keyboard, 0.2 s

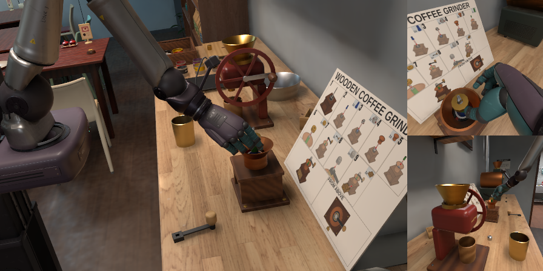R 55 476 839, 49 81 32, 54 0 -84, 26, tips 14 18 124, 15 73 125, 6 43 74, -10 40 66, -21 39 59. Base. Camera 1555, -6 47 88, 99 12 0

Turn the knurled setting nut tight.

> d3 w6 x4 thumb 0 1 0
